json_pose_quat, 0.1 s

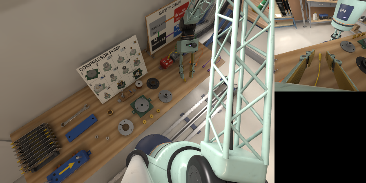R 624 98 52, -62 -40 -67, -55 84 0, 54. Base. Camera 34 233 840, 37 17 -92, 41 -91 0
{"arm": {"position": [0.624, 0.098, 0.052], "rotation": [0.388, 0.263, -0.876, 0.115], "gripper": 0.054}, "base": [0.000, 0.000, 0.000]}

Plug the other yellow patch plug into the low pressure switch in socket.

{"arm": {"position": [0.623, 0.100, 0.037], "rotation": [0.383, 0.297, -0.865, 0.130], "gripper": 0.027}}
